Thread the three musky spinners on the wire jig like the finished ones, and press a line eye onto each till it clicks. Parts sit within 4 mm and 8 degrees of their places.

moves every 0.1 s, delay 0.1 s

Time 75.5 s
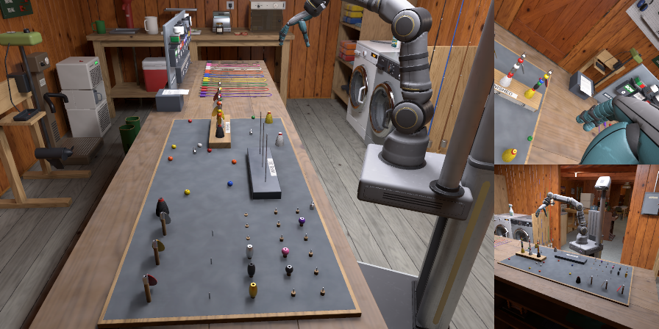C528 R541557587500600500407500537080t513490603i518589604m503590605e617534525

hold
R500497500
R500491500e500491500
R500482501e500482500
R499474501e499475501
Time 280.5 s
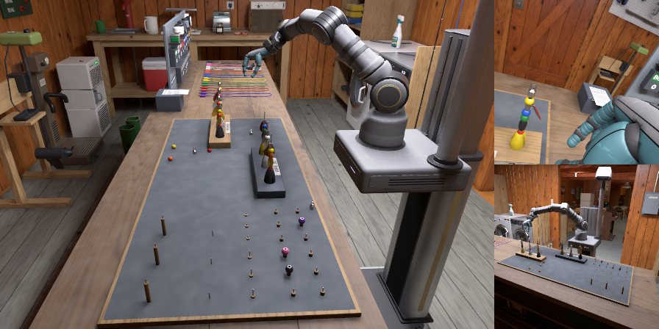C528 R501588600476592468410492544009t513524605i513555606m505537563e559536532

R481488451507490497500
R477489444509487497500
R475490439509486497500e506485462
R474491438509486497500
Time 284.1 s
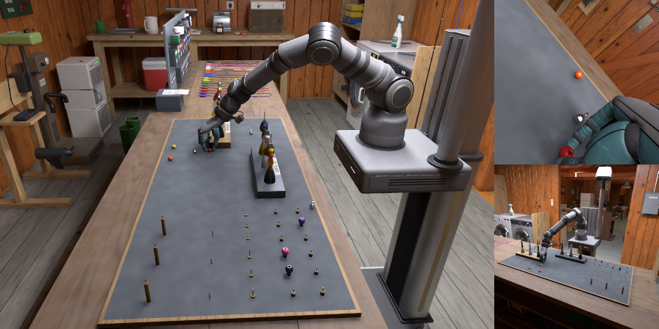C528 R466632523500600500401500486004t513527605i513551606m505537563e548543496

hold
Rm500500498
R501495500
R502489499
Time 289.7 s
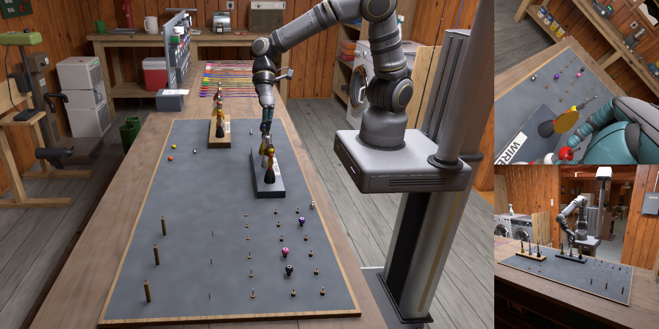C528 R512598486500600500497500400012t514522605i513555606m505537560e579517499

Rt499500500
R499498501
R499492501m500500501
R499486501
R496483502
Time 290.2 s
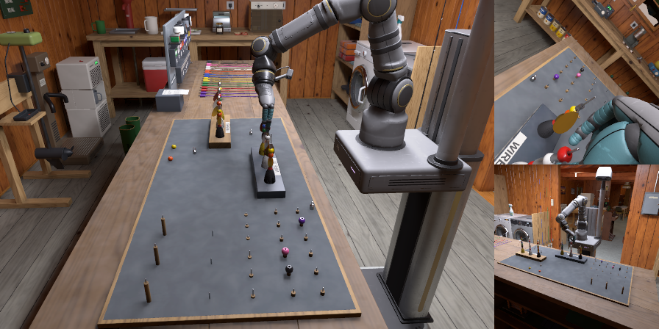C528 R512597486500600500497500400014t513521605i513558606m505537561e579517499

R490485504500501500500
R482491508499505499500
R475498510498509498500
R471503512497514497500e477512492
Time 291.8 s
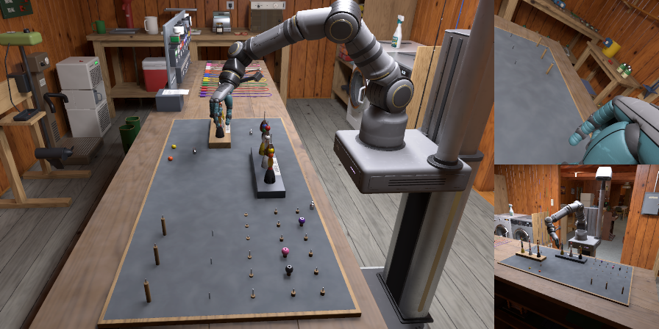C528 R479600498507598479428490431014t513521605i513558606m505537562e559530498

R475511509495521496500
R475511510495521496500
R475512510495522496500
R475513510495522497500
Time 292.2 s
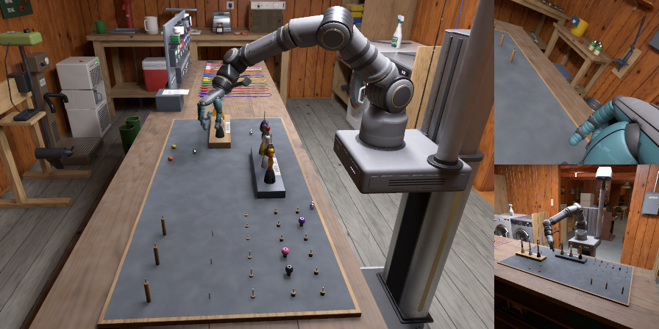C528 R471603501505596472414490450014t513521605i513558606m505537562e554535497

R475513509495521497500
R474514510495521497500
R473515510495521497500
R472517510495522497500
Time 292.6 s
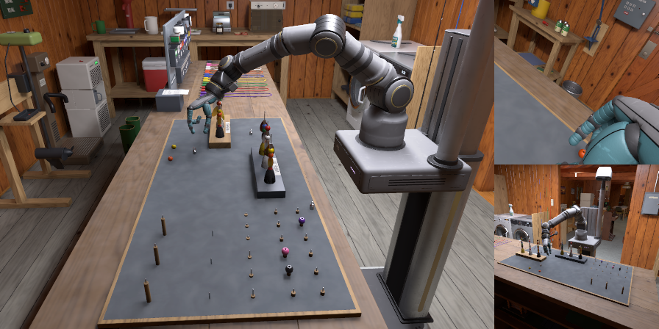C528 R460609505501593464403493479014t513521605i513558606m505537562e550540498

R470519510495521497500
R469520510495521496500
R469522510496519497500
R470522509497515498500
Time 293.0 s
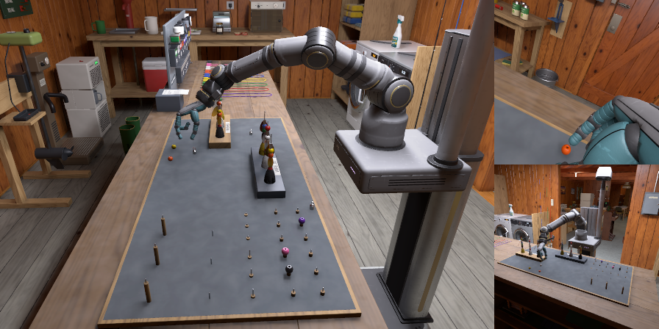C528 R449615508495591459400497506014t513521605i513558606m505537562e545548498

R473521508498509499500
R479518506
R486513504
R492507501500501501500
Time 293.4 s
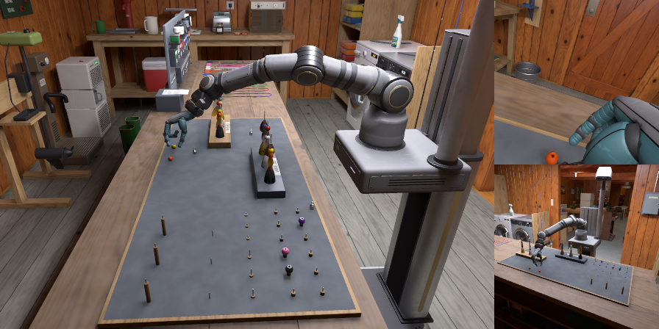C528 R439623511492590457402500520014t513521605i513558606m505537562e540560502

R497503501
hold
hold
hold
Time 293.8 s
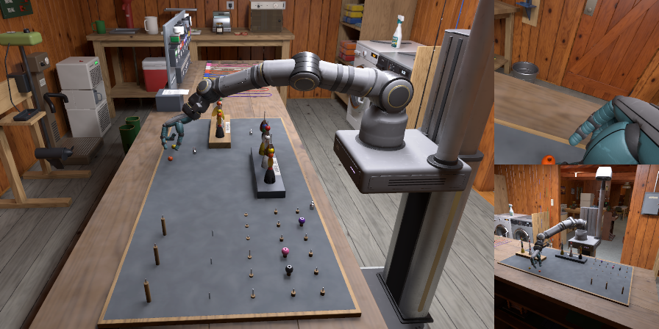C528 R437625511491590457402500521014t513521605i513558606m505537562e539563503

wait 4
R501506498
R500512495
R500515493
R499514493
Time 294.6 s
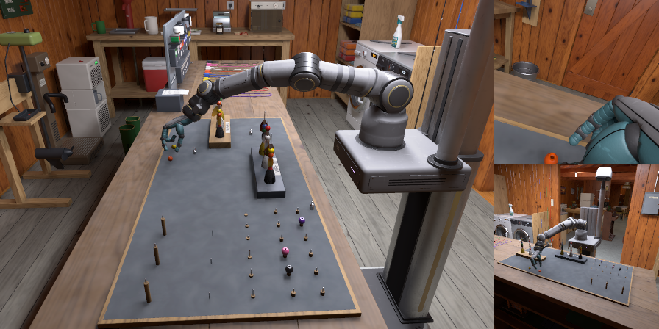C528 R437627511491590457402500521014t513521605i513558606m505537562e539564503

R499511494
R499509495t500504500i500496500
R500506497t500507500i500494500
R500503499
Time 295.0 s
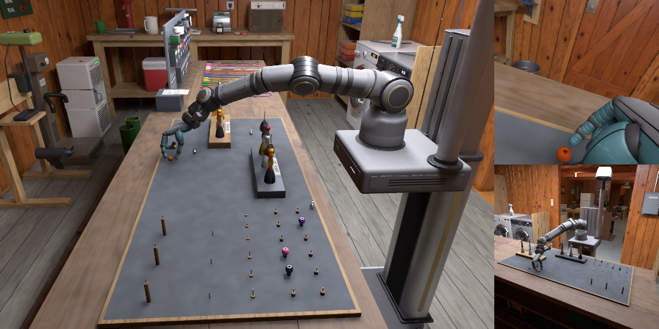C528 R437632508491590457402500521013t513521605i513557606m505537562e538566502

R500501500t500506500i501494500
Rt500506500i501494500e499504497
Rt500504499i501496499
Rt500504498
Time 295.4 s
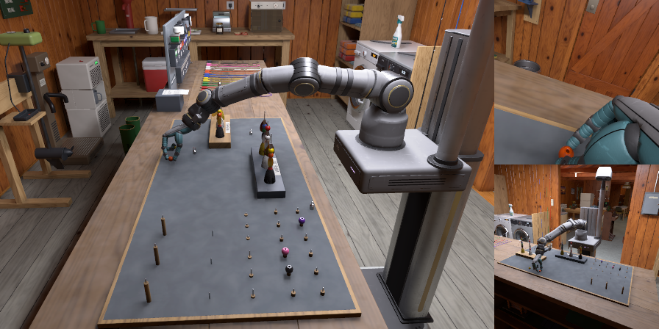C528 R437632508491590457402500521005t513526605i513552606m505537562e538567502

Rt500504498m500499498
hold
R501495500
R504489498
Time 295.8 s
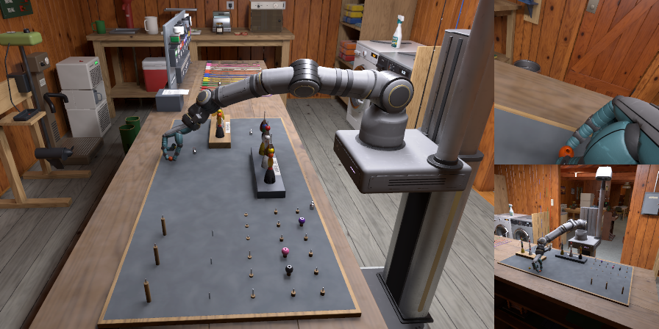C528 R437633508491590457402500521004t513527605i513551606m505537561e538568501

R510482494500499500500
R518477490500498500500
R528471485500493500500
R535467481500488499500
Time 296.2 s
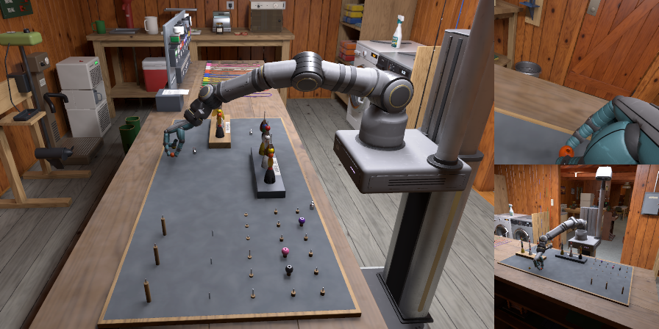C528 R440627506491590457402499520004t513527605i513551606m505536560e540561498

R540465478500483499500
R542465477500480499500
R542467477500478500500
R540470478500477500500
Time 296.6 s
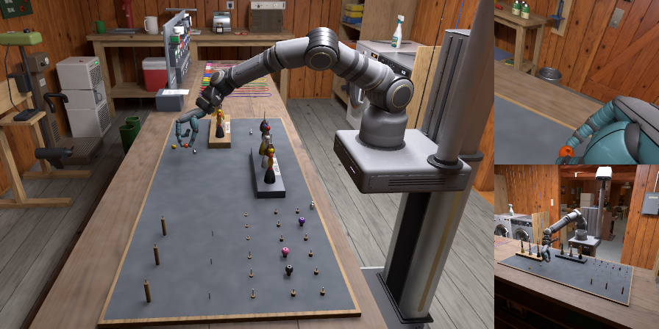C528 R454615498499590456400500502004t513527605i513551606m505536560e548545494

R538474479500477499500e518478497
R536476480500477499500
R535478481500477499500
R534479481499477499500
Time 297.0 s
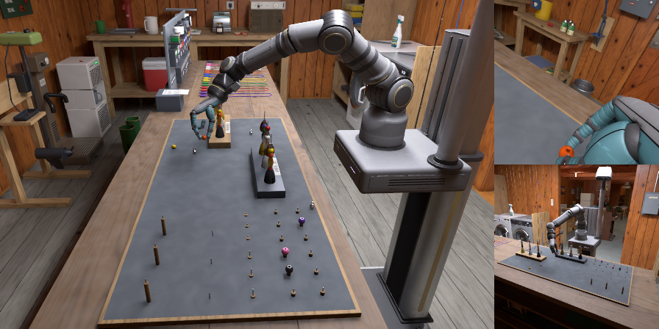C528 R467607491509590458403499477004t513527605i513551606m505536560e555535493

R534480481499477499500
R534480480500477499500
R535480479500477500500
R537481479500477500500
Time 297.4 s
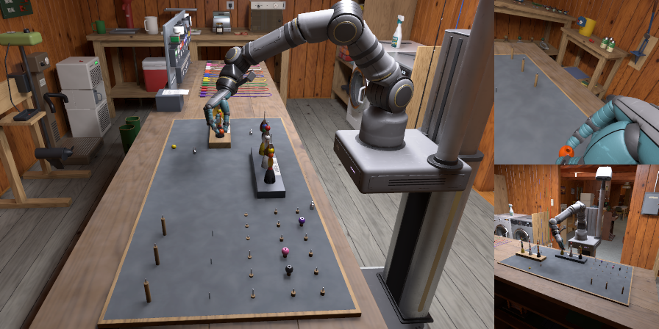C528 R481598483522590462415499448004t513527605i513551606m505536560e561529493

R539482478500477499500
R542483476500477499500e520487497
R543484475500479499500e523486497
R544486475500482500500
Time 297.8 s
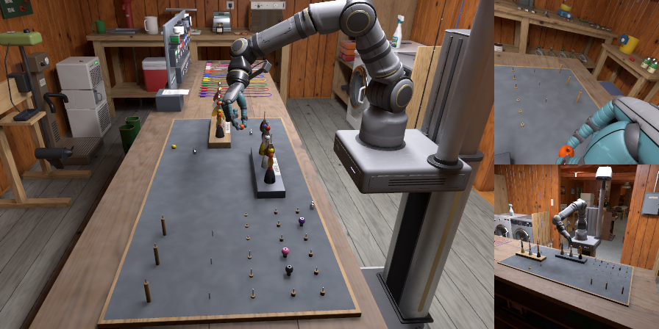C528 R495592474532590470433500426004t513527605i513551606m505536560e568524493

R539490478500488500500
R533495482500493499500
R521501489
R511505494
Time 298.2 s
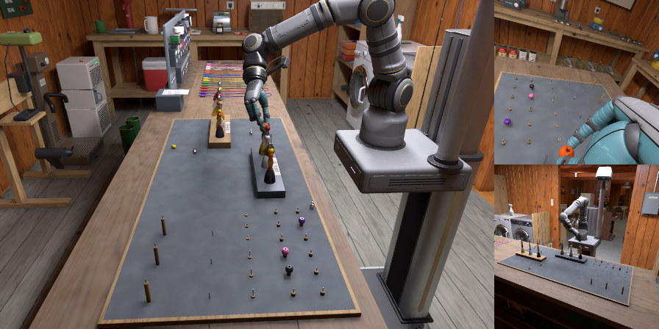C528 R510588466536590476446499416004t513527605i513551606m505536560e577519494

R504505498
hold
hold
hold
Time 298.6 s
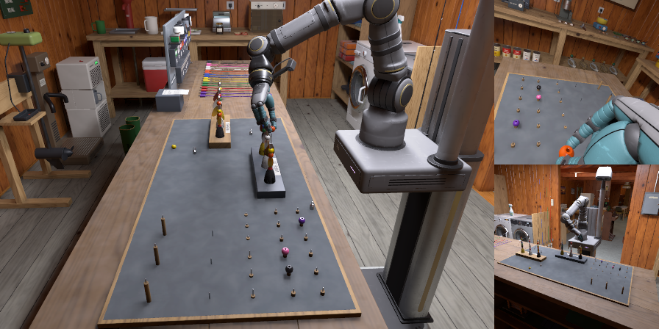C528 R513589464537590477447500415004t513527605i513551606m505536560e579518495

hold
hold
R499500501
R498500501
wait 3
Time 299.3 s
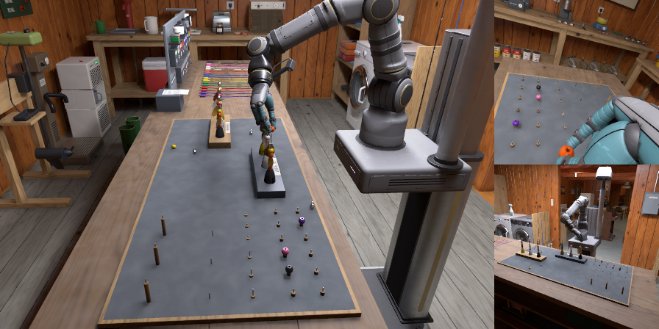C528 R513589464537590477447500415004t513527605i513551606m505536560e579518494

R500500501
R500502501
R500503501
R499505501
R499506501
R500508501
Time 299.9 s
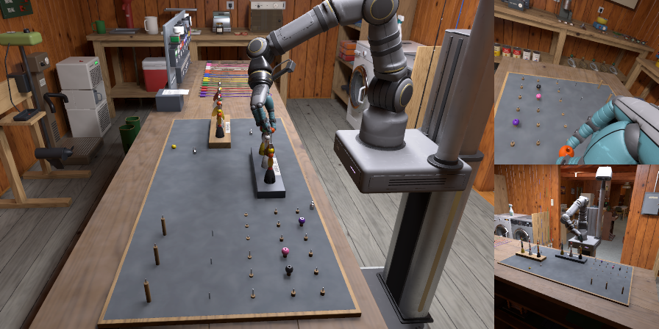C528 R513591465537590477447500415004t513527605i513551606m505536560e578518494

R500511501
R500513501t501503499m500500499
R499513501t500501500i500499500
R499510501t500499500i500501500m500500501
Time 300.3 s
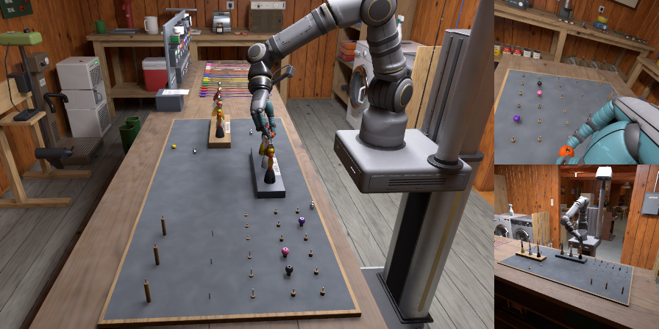C528 R513594465538590477447500415004t513527605i513551606m505536560e577519493

R500507501t500499500i500502500m500500501
R500504501t500498500i500502500
Rt500497500i500503500
Rt500495500i500505500
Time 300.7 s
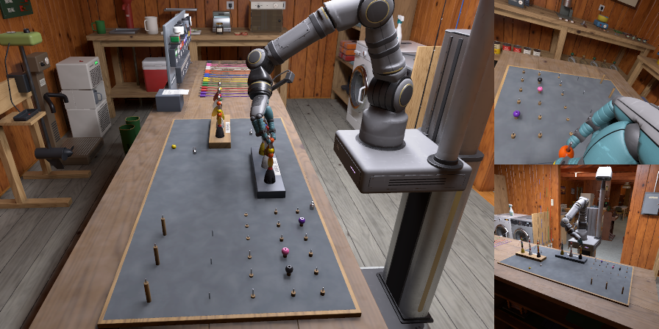C528 R513597465537590477447500415006t513526605i513553606m505536560e575520493

Rm500500501
hold
Ri499501500
R499498500m500500501
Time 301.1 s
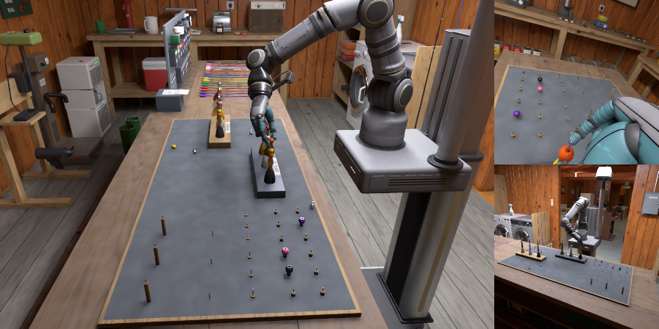C528 R513598465537590477447500415013t513521605i513558606m505536561e575520493

R497493502
R494487504
R489485509
R484486514500501500500
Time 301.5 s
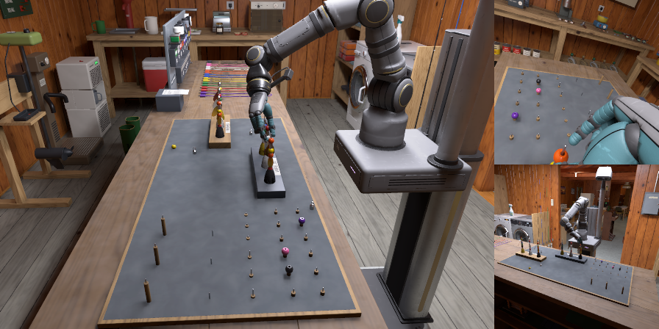C528 R512595465537590477447500415013t513521605i513558606m505536562e575520493

R476491522500505500500
R470496528500509500500
R467501533501515501500e483510500
R467504533502519501500
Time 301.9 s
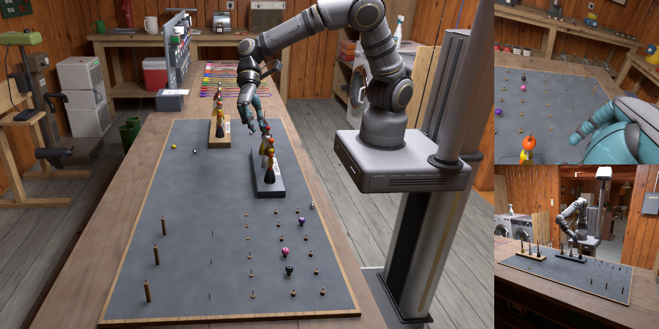C528 R503592473536590474441500419013t513521605i513558606m505536562e571522494

R468505531502521501500
R470506529502522500500
R472507528502522500500
R474508526502522500500
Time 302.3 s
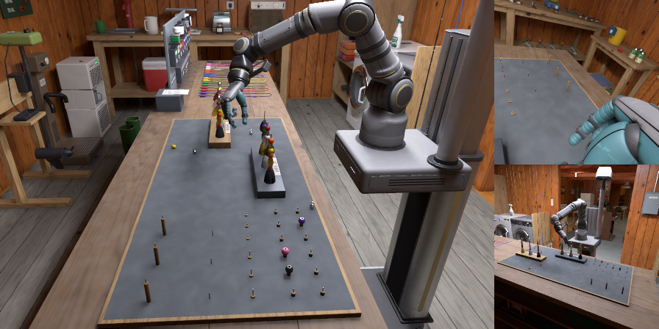C528 R491594484528591468422502437013t513521605i513558606m505536562e566525494

R474507525502522501500
R475508524502522501500
R476508523502522501500
R477509522502522501500
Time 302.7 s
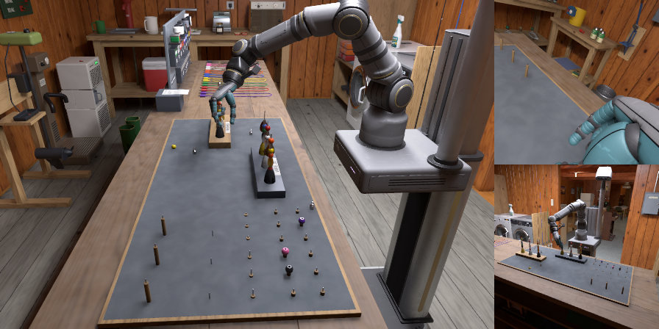C528 R481597493518591464408503461013t513521605i513558606m505536562e564526495

R478509522502522501500
R478509522502522500500e493508493
R478510521503522500500
R478510520503521500500
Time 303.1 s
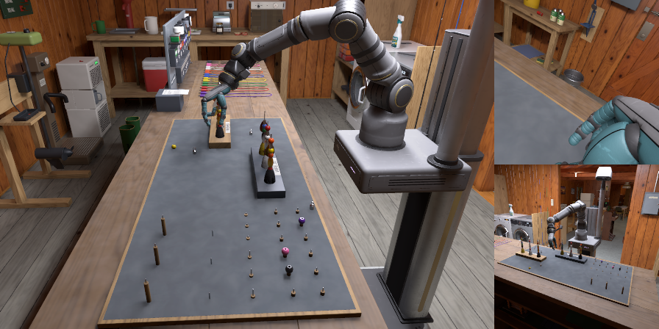C528 R473600501508592463401503488013t513521605i513558606m505536562e561529494

R477510521502521501500
R477511522502522501500
R476512522502522501500
R476513521503522501500
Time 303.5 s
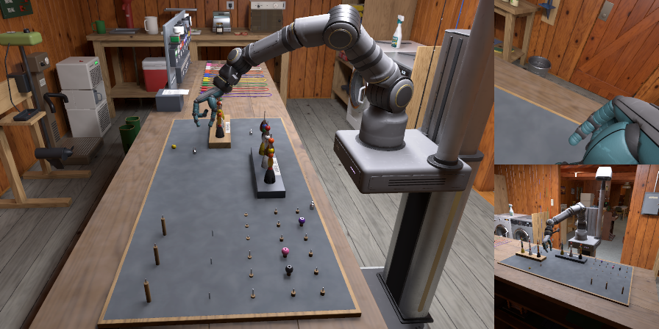C528 R464604509497593464401503515013t513521605i513558606m505536562e558533491

R475514522502522501500
R475515523502522500500
R473517525502522500500
R471519525502521501500
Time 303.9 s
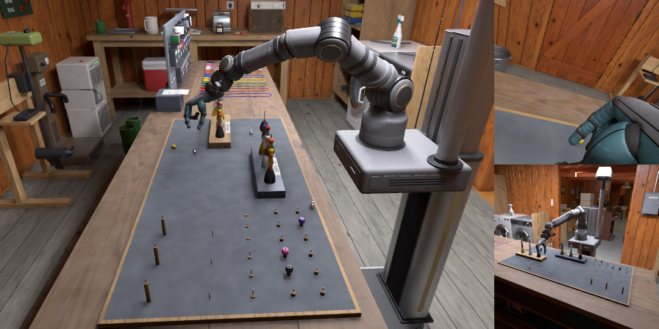C528 R455610517488594469409502542013t513521605i513558606m505536562e552540489

R469521527502521501500
R469523527502519501500
R472524524502513501500
R476523520501507501500
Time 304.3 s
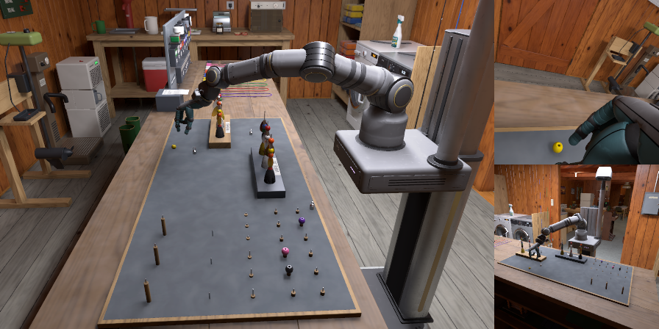C528 R443618527481595475423501563013t513521605i513558606m505536562e544554490

R482518515
R488513511
R494507506500501500500
hold
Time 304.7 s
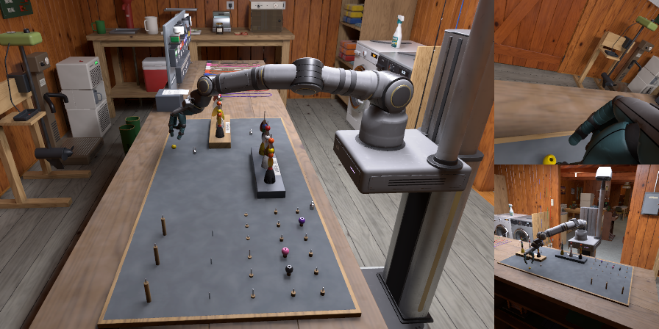C528 R437624532480595477425500566013t513521605i513558606m505536562e539565496

hold
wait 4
R501499499
hold
hold
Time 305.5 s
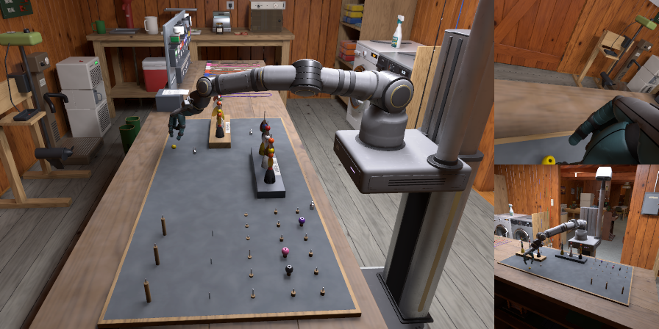C528 R437624532479595477426500567013t513521605i513558606m505536562e539566497

hold
R499507500
R498514498
R497518497
